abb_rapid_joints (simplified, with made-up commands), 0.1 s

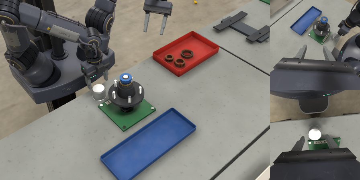R joints -22 30 24 115 -32 56 66, 323 -4 87, 1 1 -100, 0 100 1, 74. L joints -65 -23 -60 104 -7 66 124, 392 250 271, 34 -54 -77, -85 -53 0, 58. Torso joints 494. Base. Camera 1170 -498 994, -55 45 -70, 64 76 -1
T_ROB_R: MoveAbsJ [-21.6,29.6,23.9,115.4,-31.9,55.8,66.4], v10, fine, tool0;
T_ROB_R: g_MoveTo 74.1;
T_ROB_L: MoveAbsJ [-65.5,-22.5,-59.6,104.3,-7.3,65.6,124.4], v10, fine, tool0;
T_ROB_L: g_MoveTo 58.4;
Set_torso [494.4];
Set_base [0.0,0.0,0.0];

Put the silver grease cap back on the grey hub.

T_ROB_R: MoveAbsJ [-21.9,32.2,22.1,116.9,-34.3,52.0,68.1], v150, fine, tool0;
Set_base [0.0,0.1,0.0];
